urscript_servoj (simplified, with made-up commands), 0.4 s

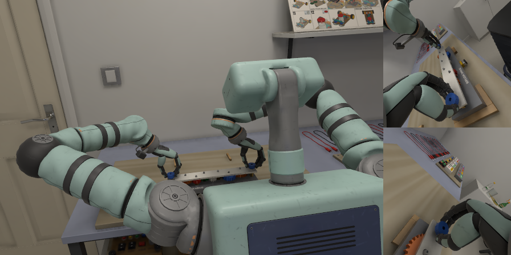R joints 133 35 -99 95 -115 138 -54, 469 -66 925, 1 0 -100, -16 -99 0, 19, tips 11 23 104, 20 55 105, 5 54 105. L joints 126 95 -105 118 147 -59 -28, 473 222 925, 1 1 -100, -23 97 1, 19, tips 14 -25 104, 20 -57 105, 6 -56 105. Torso joints 124. Base. Camera -299 228 1382, 93 -11 -36, -14 -99 -6
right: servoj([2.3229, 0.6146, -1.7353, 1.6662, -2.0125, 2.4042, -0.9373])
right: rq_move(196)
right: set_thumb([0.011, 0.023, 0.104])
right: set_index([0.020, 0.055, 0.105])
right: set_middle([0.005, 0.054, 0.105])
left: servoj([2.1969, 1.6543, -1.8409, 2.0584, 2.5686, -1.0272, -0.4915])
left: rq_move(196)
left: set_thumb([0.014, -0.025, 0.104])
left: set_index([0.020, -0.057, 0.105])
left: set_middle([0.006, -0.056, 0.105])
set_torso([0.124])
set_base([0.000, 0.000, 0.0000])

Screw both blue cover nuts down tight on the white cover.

right: servoj([2.3674, 0.6601, -1.7367, 1.8303, -2.0973, 2.2584, -1.1340])
right: rq_move(176)
right: set_thumb([0.011, 0.020, 0.104])
right: set_index([0.020, 0.059, 0.105])
right: set_middle([0.005, 0.058, 0.105])
left: servoj([2.2793, 1.7251, -1.9033, 2.2176, 2.1430, -0.8640, 0.1255])
left: rq_move(176)
left: set_thumb([0.014, -0.021, 0.104])
left: set_index([0.020, -0.060, 0.105])
left: set_middle([0.006, -0.059, 0.105])
set_base([0.000, 0.000, 0.0002])
